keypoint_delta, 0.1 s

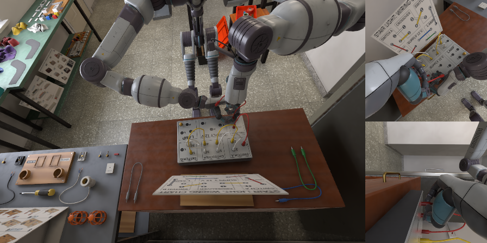R 139 731 402, 55 50 -67, 83 -21 52, 0, tips 20 43 132, 27 67 135, 9 56 78. L 107 544 412, 7 87 49, 13 -49 86, 0, tips 24 -48 134, 29 -65 136, 9 -56 79. Base. Camera 799, -14 86 49, 99 16 0

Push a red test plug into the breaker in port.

R505506504481500489491499490t507515494i504484491m500500500 L499499499t501490495i501508495m500500500 B500500500
